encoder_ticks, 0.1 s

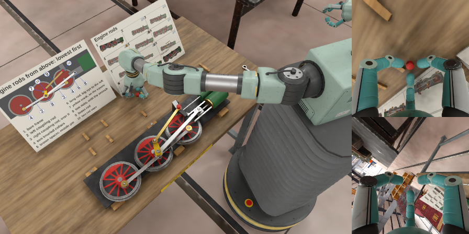R joints 67 88 -72 136 -136 44 105, 469 -311 211, 74 35 -58, -53 83 -16, 34, tips 0 -25 133, 22 13 133, -21 12 133. L joints 81 65 -105 47 -101 83 51, 456 654 11, 0 0 -100, -7 100 0, 32, tips 0 24 132, 21 -12 133, -21 -12 132. Torso joints 369. Base. Camera -371 743 1071, 51 -18 -84, -33 -94 0
2812,3049,1224,3591,504,2548,3240,34,0,-25,133,22,13,133,-21,12,133,2966,2791,853,2587,904,2993,2623,32,0,24,132,21,-12,133,-21,-12,132,369,0,0,2048

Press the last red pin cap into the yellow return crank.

2812,3049,1224,3591,504,2547,3240,34,0,-24,133,21,13,133,-21,13,133,2955,2789,856,2583,911,2983,2622,32,0,24,132,21,-12,133,-21,-12,132,369,0,0,2048
